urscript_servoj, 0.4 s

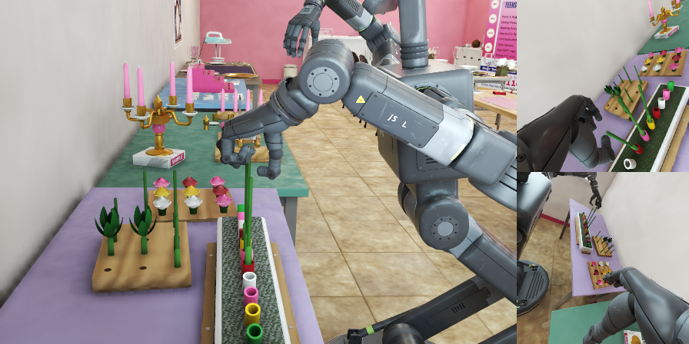R joints 37 110 15 110 145 -89 -27, 289 -328 397, 0 0 -100, 50 86 0, 96, tips 15 -12 123, 21 106 124, 4 106 125, -13 107 122, -28 104 102. L joints 130 97 -94 100 111 -74 -17, 421 472 257, 9 -16 -98, -91 39 -15, 16, tips 17 -25 106, 17 -69 108, 7 -43 74, -10 -41 66, -21 -39 59. Torso joints 181. Base. Camera 385 1259 501, 2 -96 -29, -100 -3 3
servoj([0.6535, 1.9230, 0.2542, 1.9117, 2.5342, -1.5527, -0.4720]) # right
rq_move(0) # right
set_thumb([0.015, -0.012, 0.123]) # right
set_index([0.021, 0.106, 0.124]) # right
set_middle([0.004, 0.106, 0.125]) # right
set_ring([-0.013, 0.107, 0.122]) # right
set_little([-0.028, 0.104, 0.102]) # right
servoj([2.2625, 1.6886, -1.6483, 1.7367, 1.9298, -1.2948, -0.2913]) # left
rq_move(211) # left
set_thumb([0.017, -0.025, 0.106]) # left
set_index([0.017, -0.069, 0.108]) # left
set_middle([0.007, -0.043, 0.074]) # left
set_ring([-0.010, -0.041, 0.066]) # left
set_little([-0.021, -0.039, 0.059]) # left
set_torso([0.181])
set_base([0.000, 0.000, 0.0000])

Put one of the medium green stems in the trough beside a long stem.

servoj([2.2512, 1.5309, -1.6004, 1.7084, 1.8800, -1.2838, -0.1363]) # left
rq_move(209) # left
set_thumb([0.017, -0.024, 0.106]) # left
set_index([0.017, -0.069, 0.107]) # left
set_little([-0.021, -0.039, 0.060]) # left
set_base([0.000, 0.000, -0.0001])
